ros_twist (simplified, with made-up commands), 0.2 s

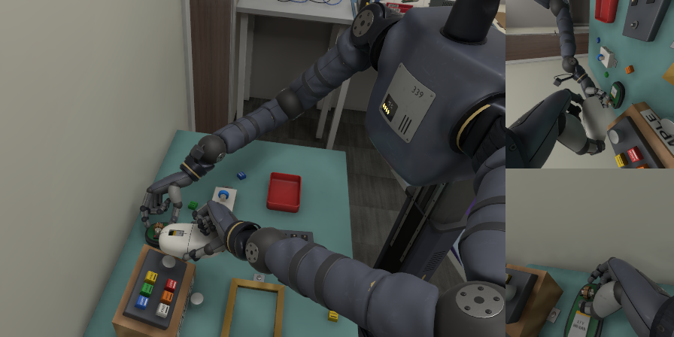R 624 -74 48, 25 73 -64, 95 -32 0, 23, tips 15 20 124, 15 73 125, 6 43 74, -10 40 66, -21 39 60. L 558 65 153, 75 -27 -60, 33 94 0, 45, tips 16 -4 125, 15 -85 125, 6 -45 62, -10 -43 56, -22 -42 51. Camera 604 555 797, -23 -70 -68, -97 25 6

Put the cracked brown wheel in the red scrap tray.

right_twist: {linear: {x: 0.001, y: -0.002, z: -0.026}, angular: {x: 0.00, y: 0.00, z: 0.00}}
right_gripper: {position: 0.017}
right_thumb: {thumb_x: 0.000, thumb_y: 0.005, thumb_z: 0.004}
right_index: {index_x: 0.000, index_y: -0.004, index_z: 0.004}
right_middle: {middle_x: 0.000, middle_y: 0.000, middle_z: 0.000}
right_ring: {ring_x: 0.000, ring_y: 0.000, ring_z: 0.000}
right_little: {little_x: 0.005, little_y: 0.000, little_z: 0.004}
left_twist: {linear: {x: 0.000, y: 0.000, z: 0.000}, angular: {x: 0.00, y: 0.00, z: 0.00}}
left_gripper: {position: 0.030}
left_thumb: {thumb_x: 0.000, thumb_y: 0.000, thumb_z: 0.000}
left_index: {index_x: 0.000, index_y: 0.000, index_z: 0.000}
left_middle: {middle_x: 0.000, middle_y: 0.000, middle_z: 0.000}
left_ring: {ring_x: 0.000, ring_y: 0.000, ring_z: 0.000}
left_little: {little_x: 0.000, little_y: 0.000, little_z: 0.000}
